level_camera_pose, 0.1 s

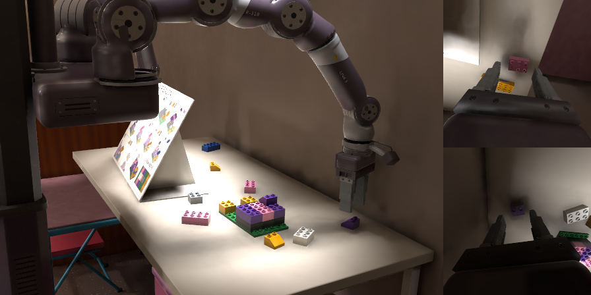R 312 422 1049, 0 100 1, -67 1 -74, 51. L -253 421 1707, 0 100 0, -46 0 89, 67. Base. Camera 481, 0 27 96, 100 -2 0
R578606512500600501433501426051 L437605677500600500454500589067 B500500500

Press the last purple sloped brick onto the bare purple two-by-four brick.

R578607512
